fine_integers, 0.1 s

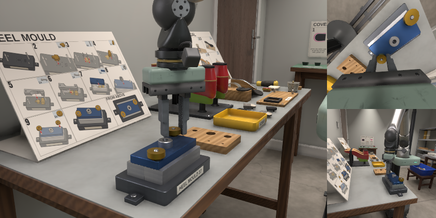R 425 -327 878, 1 0 -100, 81 -58 0, 27. Camera 919 -36 1060, -82 -52 -24, -54 84 -1
42524,-32730,87787,-27949,-14328,-132,2703

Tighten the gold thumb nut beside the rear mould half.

42398,-32971,87791,-30520,-7477,0,0
